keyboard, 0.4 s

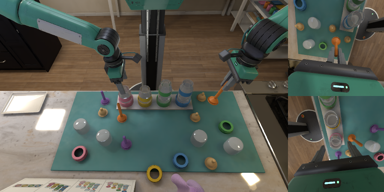R -99 517 453, 13 99 -1, -2 0 -100, 76. L 297 464 392, -15 99 0, 1 0 100, 11. Base. Camera 668, -2 80 60, 100 2 0

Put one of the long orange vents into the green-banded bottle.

R> d7 r30 s5 l16 L> a44 r45 w7 j16 x4
